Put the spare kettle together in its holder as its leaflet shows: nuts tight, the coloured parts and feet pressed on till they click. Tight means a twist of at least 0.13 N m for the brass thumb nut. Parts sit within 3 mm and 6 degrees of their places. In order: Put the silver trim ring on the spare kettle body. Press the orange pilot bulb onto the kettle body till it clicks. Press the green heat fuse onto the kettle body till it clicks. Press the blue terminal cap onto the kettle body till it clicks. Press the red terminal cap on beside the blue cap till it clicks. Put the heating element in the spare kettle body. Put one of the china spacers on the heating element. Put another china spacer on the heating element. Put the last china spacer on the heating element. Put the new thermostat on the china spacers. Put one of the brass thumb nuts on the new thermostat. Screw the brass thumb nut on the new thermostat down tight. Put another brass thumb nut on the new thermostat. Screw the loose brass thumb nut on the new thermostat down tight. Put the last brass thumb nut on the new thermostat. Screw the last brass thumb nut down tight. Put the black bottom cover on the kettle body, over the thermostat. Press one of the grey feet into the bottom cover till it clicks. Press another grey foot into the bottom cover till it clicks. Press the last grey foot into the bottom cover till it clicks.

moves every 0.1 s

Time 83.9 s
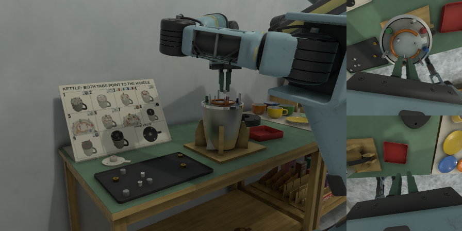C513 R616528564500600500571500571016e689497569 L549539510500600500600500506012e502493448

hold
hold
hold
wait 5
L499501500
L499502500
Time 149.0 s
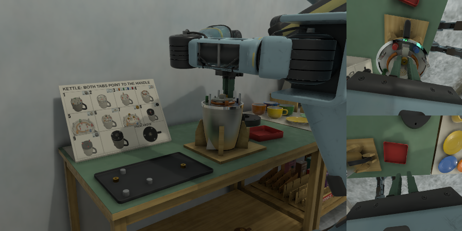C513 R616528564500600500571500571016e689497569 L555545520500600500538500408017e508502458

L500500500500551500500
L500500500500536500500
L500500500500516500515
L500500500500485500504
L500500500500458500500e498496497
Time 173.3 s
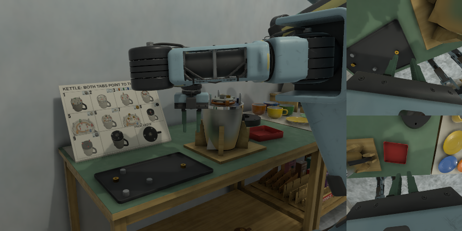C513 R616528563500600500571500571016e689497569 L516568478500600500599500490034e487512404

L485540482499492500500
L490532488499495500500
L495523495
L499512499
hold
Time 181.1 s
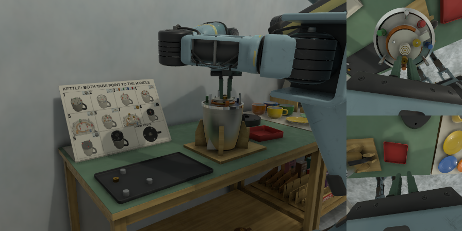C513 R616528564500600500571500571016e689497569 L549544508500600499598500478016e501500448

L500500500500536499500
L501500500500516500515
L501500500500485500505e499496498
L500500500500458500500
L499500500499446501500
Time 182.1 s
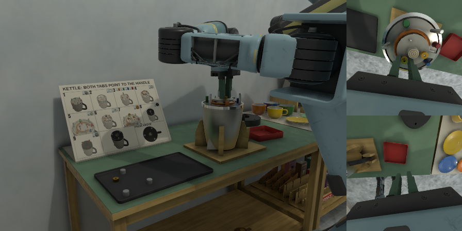C513 R616528563500600500571500571016e689497569 L549544508500600500579500561021e501498448

L500500500500515500500
L500500500500542500500
L500500500500554499500e501503502
L500500500501556499500
L501500500501555499493
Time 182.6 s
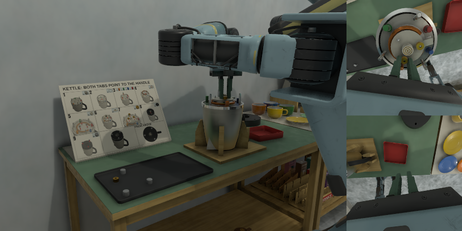C513 R616528564500600500571500571016e689497569 L549545508500600500600500498017e501499448

L501500500500551499504
L501500500500536500500e500499500
L500500500500516500514
L500500500500485500504
L500500500500459500500
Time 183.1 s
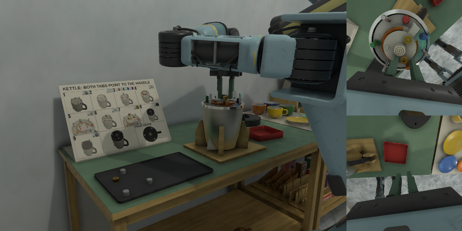C513 R616528564500600500571500571016e689497569 L550545508500600499590500457023e501500448

L500500500500447500500
L500500500500444500500e500495499
L500500500499445501500
L500500500499448501500
L500500500500463500500
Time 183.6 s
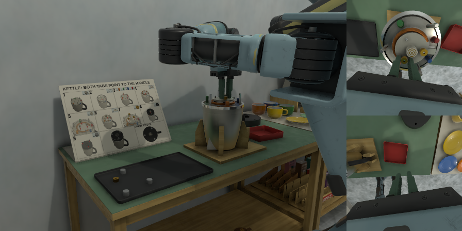C513 R616528563500600500571500571016e689497569 L550545508500600500585500553021e501498448

L500500500500484500491
L500500500500516500500e500499500
L500500500500542499500
L500500500501553499500
L500500500501556499494e499504499
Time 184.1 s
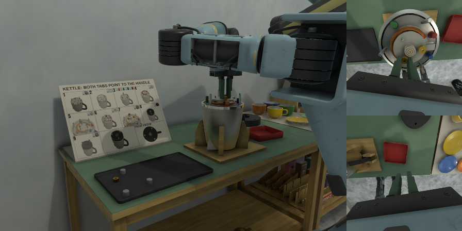C513 R616528564500600500571500571016e689497569 L549545508500600500598500519016e501499448

L500500500501555500500
L500500500500551500500
L500500500500537499500
L500500500500516499515
L500500500500485500505
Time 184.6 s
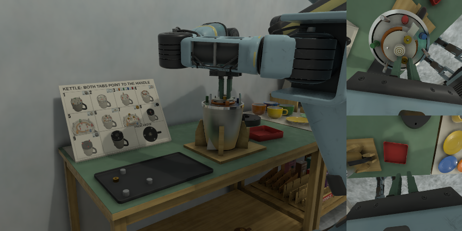C513 R616528564500600500571500571016e689497569 L549545508500600499586500448016e501501448

L500500500500459500500e499494498
L500500500500447500500
L500500500499444501500
L500500500499444501500
L500500500500448500500e500494499
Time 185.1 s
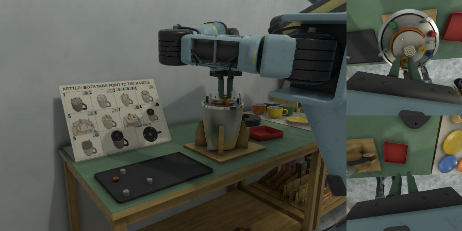C513 R616528564500600500571500571016e689497569 L549545508500600500593500536021e501499448

L500500500500464500500
L500500500500485500491
L501500500500515500500
L500500500500541499500
L500500500500554499500
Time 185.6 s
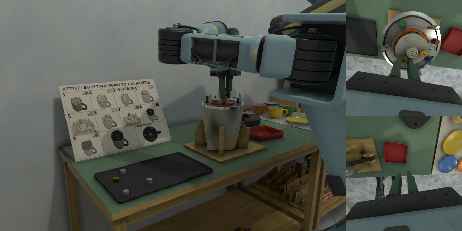C513 R616528564500600500571500571016e689497569 L549545508500600500592500539017e501499448

L500500500501556500493e500502500
L500500500501556499504
L500500500500551499500
L500500500500536500500
L500500500500516500515
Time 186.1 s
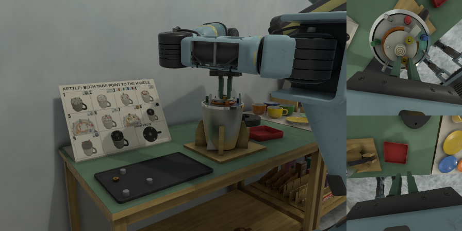C513 R616528564500600500571500571016e689497569 L549545508500600499587500450017e501501449

L500500500500485500504
L500500500500458500500e499495498
L500500500500446500500
L500500500499444501500
L500500500499445501500e500494499
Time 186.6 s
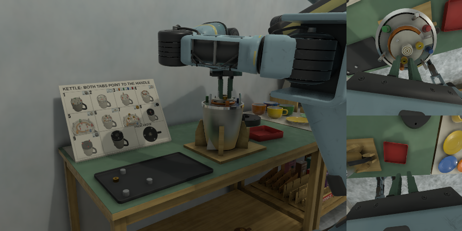C513 R616528563500600500571500571016e689497569 L549545508500600500599500516021e501499448

L500500500500448500500
L500500500500464500500
L500500500500485500491
L500500500500515500500
L500500500500541500500
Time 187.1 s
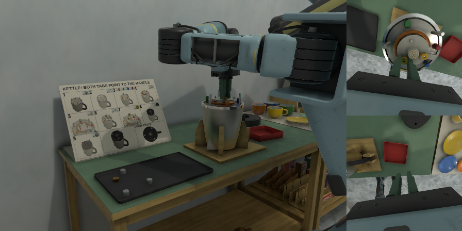C513 R616528564500600500571500571016e689497569 L549545508500600500583500555017e501498448

L500500500500554500500e500504501
L500500500501556499500
L500500500501555499495e500502500
L500500500500551499500
L500500500500536500500
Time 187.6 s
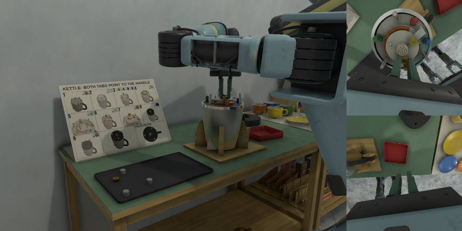C513 R616528564500600500571500571016e689496569 L549545508500600499592500460016e501500448

L500500500500516500515
L500500500500485500505
L500500500500458500500
L500500500500446500500e500494499
L500500500499444501500
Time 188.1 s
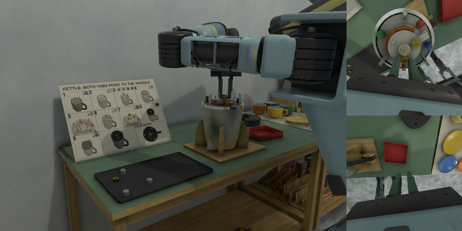C513 R616528564500600500571500571016e689497569 L549545508500600500599500485021e501500448

L500500500499445501500
L500500500500449500500
L500500500500464500500e499495498
L500500500500480500500
L500500500500492500500
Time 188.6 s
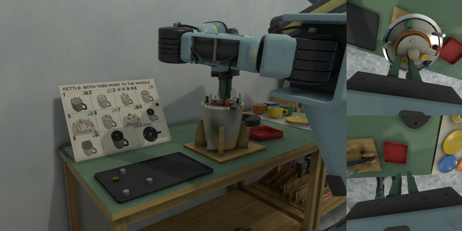C513 R616528563500600500571500571016e689497569 L549545508500600500577500564021e501497448

hold
hold
L500500500500523500491
L501500500500547500500
L501500500500556500500
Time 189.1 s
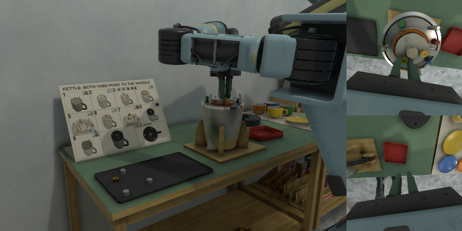C513 R616528564500600500571500571016e689497569 L549545508500600500592500538017e501499448

L500500500501555499500e500503500
L500500500501555499493
L500500500500551499504
L500500500500536500500
L500500500500516500514
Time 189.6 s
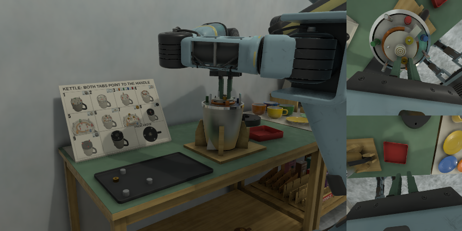C513 R616528564500600500571500571016e689497569 L549545508500600499587500451017e501501449

L500500500500485500504
L500500500500459500500e499494498
L500500500500446500500
L500500500499444501500
L500500500499445501500
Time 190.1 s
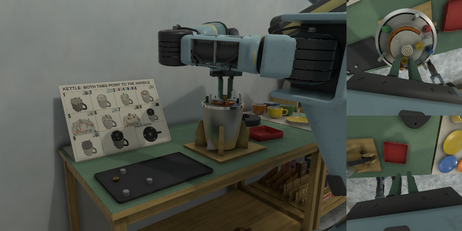C513 R616528563500600500571500571016e689497569 L549545508500600500599500516021e501499448

L500500500500449500500e500495499
L500500500500464500500
L500500500500484500491
L500500500500515500500
L500500500501542499500
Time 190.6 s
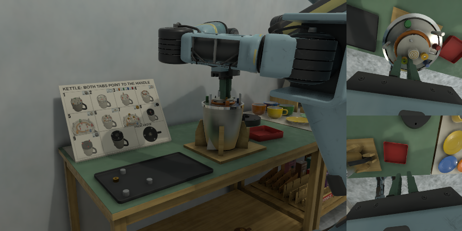C513 R616528563500600500571500571016e689497569 L549545508500600500583500556016e501498448

L500500500501554499500e501503502
L500500500500556500495
L500500500500555500500
L500500500501551499500
L500500500501536499500
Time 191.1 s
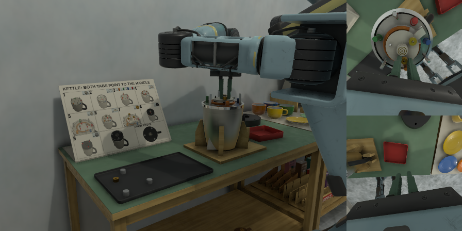C513 R616528564500600500571500571016e689497569 L549545508500600499595500469016e501501448

L500500500500516500515
L500500500500485500505e500494499
L500500500500458500500
L500500500499446500500
L500500500499444500500
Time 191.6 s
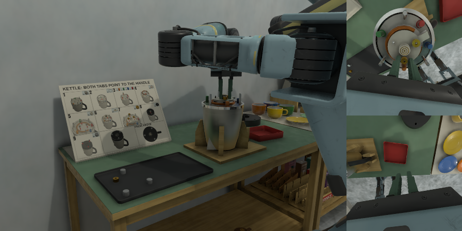C513 R616528563500600500571500571016e689497569 L549545508500600500600500495021e501500448

L500500501500445501500e500494499
L500500500500449501500
L500500500500464500500
L500500500500484500491
L500500500500515500500
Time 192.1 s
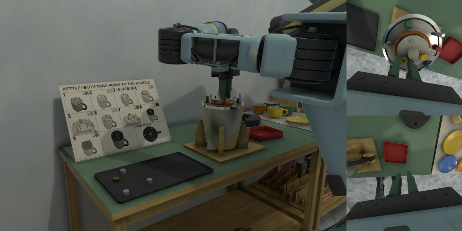C513 R616528563500600500571500571016e689497569 L549545508500600500577500564017e501498448

L500500500500542500500
L500500500500554499500e501503502
L500500500500556499493
L500500500501555499504
L500500500501551499500
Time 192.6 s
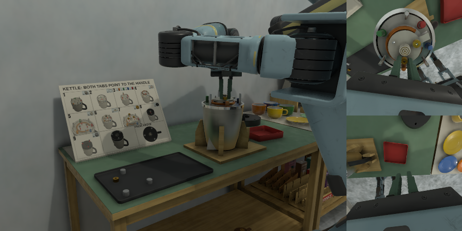C513 R616528564500600500571500571016e689497569 L549545508500600500597500478017e501500448

L500500500500536499500e500500500
L500500500500516500515
L500500500500485500504
L500500500500458500500
L500499500499446500500
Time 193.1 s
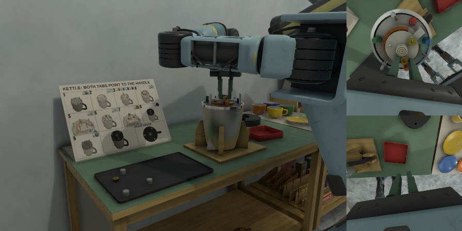C513 R616528564500600500571500571016e689497569 L549545508500600500597500475021e501500448

L500499500499444501500e500493499
L500500500499445501500
L500500500500449501500
L500501500500464500500
L500500500500484500491
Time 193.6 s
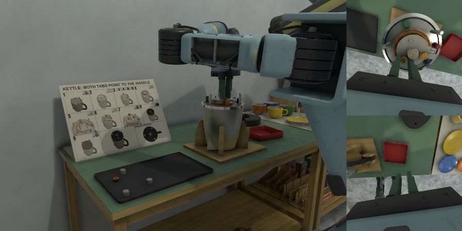C513 R616528564500600500571500571016e689497569 L549545508500600500579500562021e501498448

L500500500500515500500
L500500500500542499500e499501499
L501500501501555499500
L500500500501556499500
L500500500501555499494
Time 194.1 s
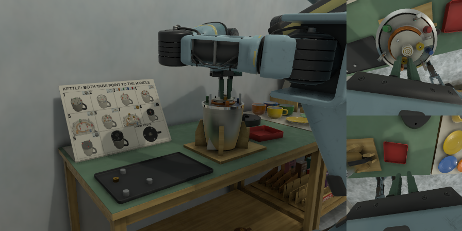C513 R616528563500600500571500571016e689497569 L549545508500600500600500498016e501500448

L500500500500551500500e501503502
L500500500500536500500
L500500500500516500515
L500500500500485500505
L500500500500458500500e500495499
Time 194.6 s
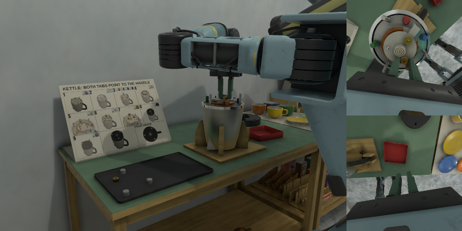C513 R616528564500600500571500571016e689497569 L549545508500600499590500457021e501501449

L500500500500446500500
L500500500500444501500
L500500500499445500500
L500500501499449500500e500494499
L500500501500464500500
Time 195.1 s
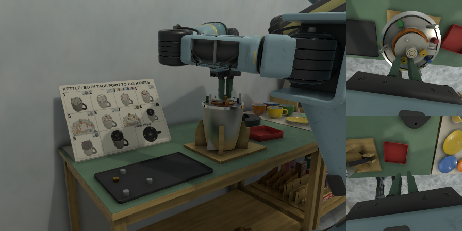C513 R616528564500600500571500571016e689497569 L550545508500600500589500545021e501498448

L500500500500484500491
L500500499500515500500
L500500500500542500500
L500500500501554500500
L500500500501555499493e499503499
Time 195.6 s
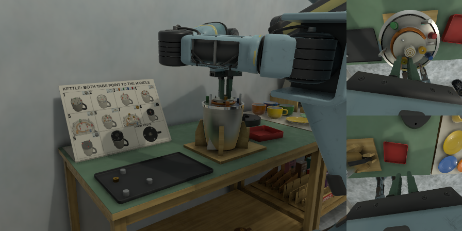C513 R616528564500600500571500571016e689497569 L549545508500600499596500529017e501500448

L500500500500555499504
L500500500500551500500
L500500500500537500500
L499500500500517499515
L499500500500485500504
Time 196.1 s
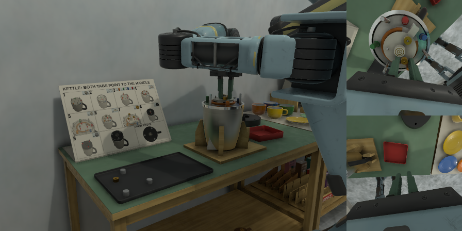C513 R616528564500600500571500571016e689497569 L549545508500600499585499447031e501501449

L500500500500458500500e499494498
L501500500500446501500
L500500500499444501500
L500500500499445500500
L500500500500448500500e500495499
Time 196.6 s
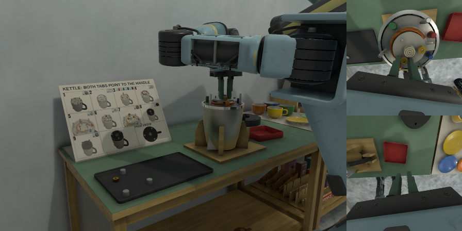C513 R616528564500600500571500571016e689497569 L550545508500600499593500536021e501499448

L500500500500464501500
L500500500500481500500
L500500500500492500500
hold
hold
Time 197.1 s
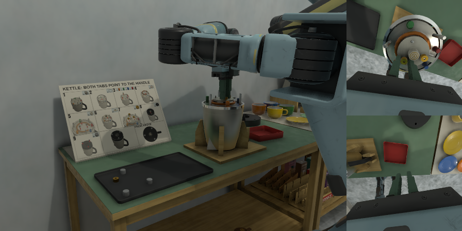C513 R616528564500600500571500571016e689497569 L549545508500600500574500567021e501498448

L500500500500523500491
L500500500500547499500
L500500500500556499500e499503499
L500500500501555499500
L500500500501555499495
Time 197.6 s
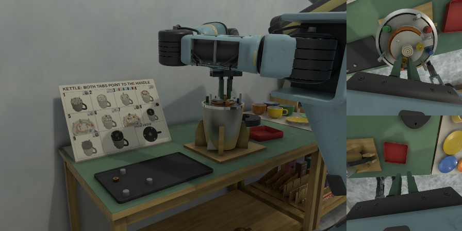C513 R616528564500600500571500571016e689497569 L550545508500600500600500498016e501500448

L500500500501551500500
L500500500500536500500
L499500500500516500515
L499500500500485500505e500497500
L500500500500458500500
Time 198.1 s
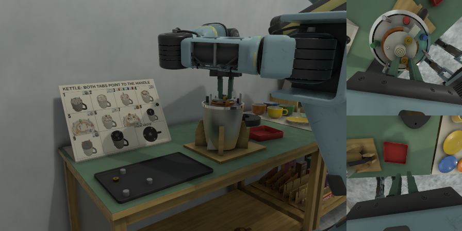C513 R616528564500600500571500571016e689497569 L549545508500600500590500457021e501501448

L500500500499446500500e500494499
L500499500499445500500
L500500500500445501500
L500501500500448501500
L500500500500464500500e500494499
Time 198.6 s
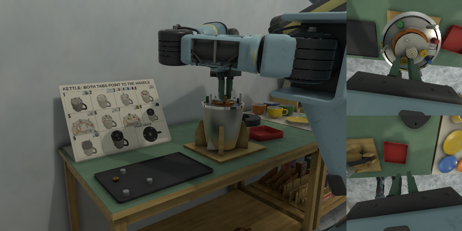C513 R616528564500600500571500571016e689497569 L549545508500600500585500553021e501499448

L500500500500484500491
L500500500500515500500
L500500500500542499500
L500500500500554499500
L500500500500556500493
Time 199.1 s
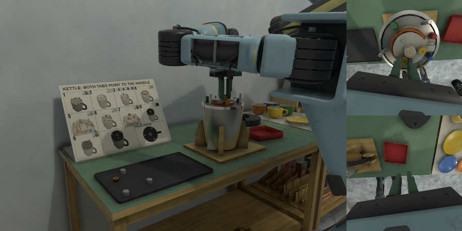C513 R616528564500600500571500571016e689497569 L549545508500600500598500519017e501500448

L500500500501555500504e501502502
L500500500501551499500
L500500500500537499500
L499500500500516500514
L499500500500485500504
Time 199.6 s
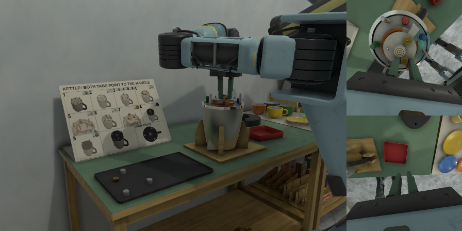C513 R616528564500600500571500571016e689497569 L550545509500600499585500448024e501501449

L500500500500458500500e500495499
L501500500499446500500
L500500500499444500500
L500500500499445501500
L500500500500449501500e500493499
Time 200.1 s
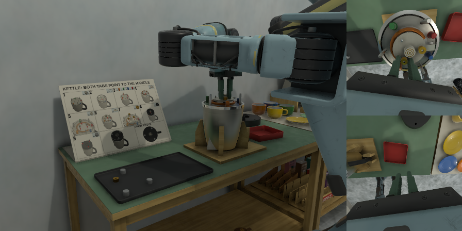C513 R616528564500600500571500571016e689497569 L549545508500600499593500536021e501499448

L500500500500464500500
L500500500500484500491
L500500500500515500500
L500500500500542500500
L500500500500554499500
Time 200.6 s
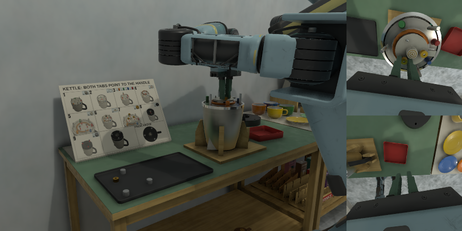C513 R616528564500600500571500571016e689497569 L549545508500600500592500539016e501499448

L500500500501556499494e499503499
L500500500501555499500
L500500500501551499500
L500500500500537500500
L500500500500516500514
